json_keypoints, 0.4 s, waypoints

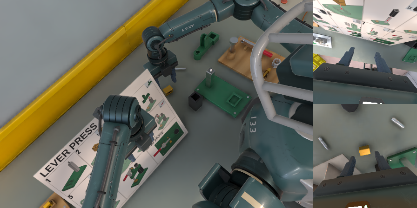R 476 -12 57, -19 5 -98, -24 -97 -1, 58. L 319 252 212, 0 0 -100, 0 -100 0, 61. Base. Camera 73 342 852, 41 -29 -87, -74 -66 -13
{"right": {"points": [498.3, -18.2, 174.5, 485.1, 25.9, 57.0, 466.5, -49.7, 56.5]}, "left": {"points": [319.6, 252.0, 331.8, 319.4, 211.3, 211.8, 319.4, 292.7, 211.8]}, "base": [0.0, 0.0, 0.000]}

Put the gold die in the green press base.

{"right": {"points": [435.5, -2.9, 173.9, 464.0, 31.8, 56.0, 445.5, -43.8, 55.0]}, "left": {"points": [319.3, 252.2, 331.8, 319.3, 211.5, 211.8, 319.3, 292.9, 211.8]}, "base": [-0.1, 0.0, 0.000]}
